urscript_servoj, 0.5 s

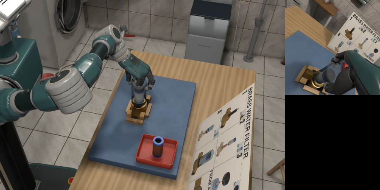R joints 122 13 -101 106 -98 85 -78, 489 93 172, 0 1 -100, 99 -16 0, 50, tips 16 14 124, 24 78 125, 7 80 125, -10 43 56, -22 42 51. Torso joints 604. Camera 628 -850 1061, -9 70 -70, 99 15 1
servoj([2.1261, 0.2226, -1.7646, 1.8484, -1.7090, 1.4786, -1.3614])
rq_move(123)
set_thumb([0.016, 0.014, 0.124])
set_index([0.024, 0.078, 0.125])
set_middle([0.007, 0.080, 0.125])
set_ring([-0.010, 0.043, 0.056])
set_little([-0.022, 0.042, 0.051])
set_torso([0.604])

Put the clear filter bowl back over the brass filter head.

servoj([2.0627, -0.0716, -1.7955, 1.3987, -1.3676, 1.9831, -0.5628])
rq_move(162)
set_thumb([0.016, 0.028, 0.122])
set_index([0.023, 0.072, 0.125])
set_middle([0.007, 0.071, 0.124])
set_ring([-0.010, 0.043, 0.055])
set_torso([0.605])
